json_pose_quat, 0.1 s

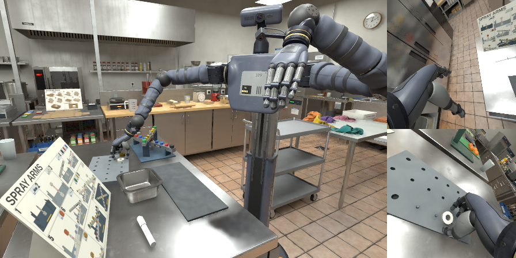R 472 -589 937, 0 1 -100, 74 -67 -1, 31, tips 15 15 125, 15 79 126, 6 43 74, -10 40 66, -22 40 60. L 564 237 1328, 0 0 -100, -100 0 0, 96, tips 15 12 123, 21 -106 124, 4 -106 125, -13 -107 122, -28 -104 102. Base. Camera 1100 383 1392, -77 -58 -26, -60 80 1
{"right": {"position": [0.472, -0.589, 0.937], "rotation": [0.007, -0.914, -0.406, -0.001], "gripper": 0.031, "thumb": [0.015, 0.015, 0.125], "index": [0.015, 0.079, 0.126], "middle": [0.006, 0.043, 0.074], "ring": [-0.010, 0.040, 0.066], "little": [-0.022, 0.040, 0.060]}, "left": {"position": [0.564, 0.237, 1.328], "rotation": [0.001, 0.707, -0.707, -0.001], "gripper": 0.096, "thumb": [0.015, 0.012, 0.123], "index": [0.021, -0.106, 0.124], "middle": [0.004, -0.106, 0.125], "ring": [-0.013, -0.107, 0.122], "little": [-0.028, -0.104, 0.102]}, "base": [0.000, 0.000, 0.000]}

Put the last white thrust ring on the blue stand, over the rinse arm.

{"right": {"position": [0.472, -0.589, 0.930], "rotation": [0.006, -0.914, -0.406, -0.002]}, "left": {"position": [0.563, 0.237, 1.328]}}
